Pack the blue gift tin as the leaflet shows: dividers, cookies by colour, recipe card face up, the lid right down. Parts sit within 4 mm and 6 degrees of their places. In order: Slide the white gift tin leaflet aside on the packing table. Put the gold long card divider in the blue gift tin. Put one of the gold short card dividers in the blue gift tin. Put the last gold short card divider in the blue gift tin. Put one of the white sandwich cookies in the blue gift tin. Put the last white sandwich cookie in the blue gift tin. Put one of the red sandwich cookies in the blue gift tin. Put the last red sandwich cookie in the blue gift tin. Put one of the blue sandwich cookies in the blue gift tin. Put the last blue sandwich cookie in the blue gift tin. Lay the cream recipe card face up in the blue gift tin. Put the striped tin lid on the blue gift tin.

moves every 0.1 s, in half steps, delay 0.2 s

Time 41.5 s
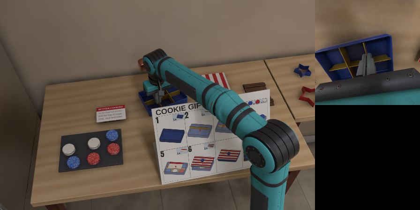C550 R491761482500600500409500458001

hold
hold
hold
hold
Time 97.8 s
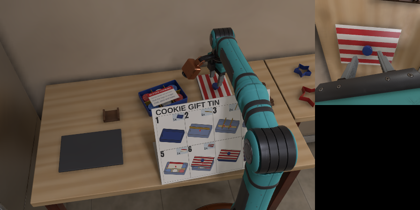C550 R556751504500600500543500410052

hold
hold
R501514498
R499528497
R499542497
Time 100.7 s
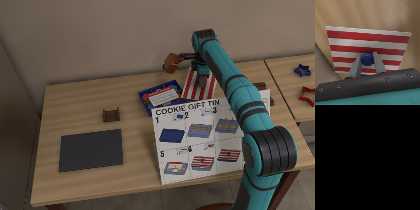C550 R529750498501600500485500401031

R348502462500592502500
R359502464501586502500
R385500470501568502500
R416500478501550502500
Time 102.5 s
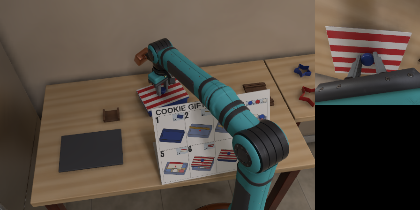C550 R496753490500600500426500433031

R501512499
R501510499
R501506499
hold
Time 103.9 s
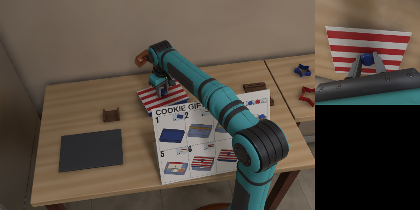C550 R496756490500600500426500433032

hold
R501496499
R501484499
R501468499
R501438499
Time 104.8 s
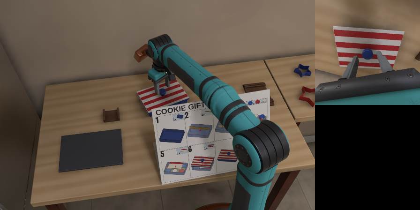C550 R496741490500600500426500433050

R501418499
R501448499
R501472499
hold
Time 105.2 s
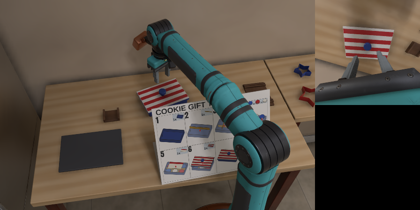C550 R496729490500600500426500433050

hold
hold
hold
hold
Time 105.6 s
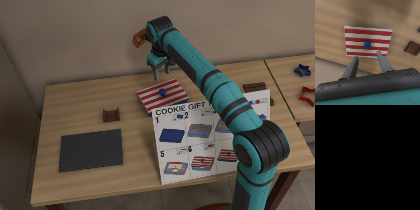C550 R496728490500600500426500433050

hold
hold
hold
hold
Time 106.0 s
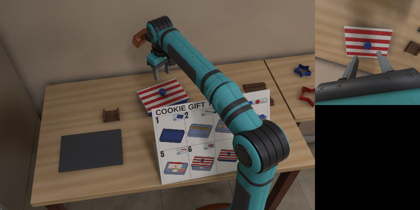C550 R496728490500600500426500433050

hold
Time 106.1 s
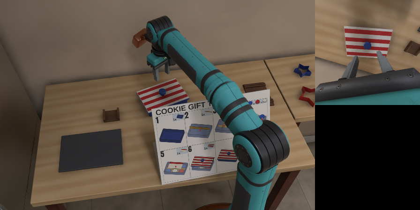C550 R496728490500600500426500433050

hold
hold
hold
hold
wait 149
done
